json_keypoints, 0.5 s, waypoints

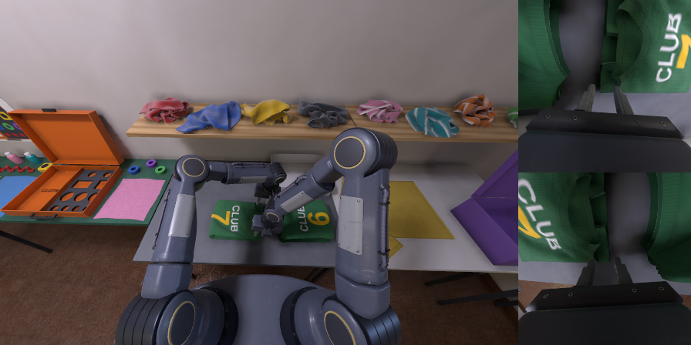R 348 -8 51, 1 22 -98, -4 -97 -22, 35. L 503 -15 50, 1 22 -98, 4 97 22, 35. Base. Head 0 48. Camera 52 0 771, 67 0 -74, 0 -100 0
{"right": {"points": [346.8, -34.5, 168.1, 349.3, 18.7, 57.2, 347.2, -34.5, 45.1]}, "left": {"points": [502.1, -41.6, 167.3, 504.4, 11.6, 56.3, 502.3, -41.9, 44.2]}, "base": [0.0, 0.0, 0.000], "head": [0.002, 0.837]}

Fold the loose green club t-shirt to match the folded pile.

{"right": {"points": [349.1, 2.7, 187.6, 350.6, 41.4, 70.2, 348.3, -18.0, 65.7]}, "left": {"points": [501.9, -4.7, 186.4, 503.6, 33.5, 68.7, 501.2, -26.3, 64.6]}, "base": [0.1, 0.1, 0.000], "head": [0.005, 0.836]}
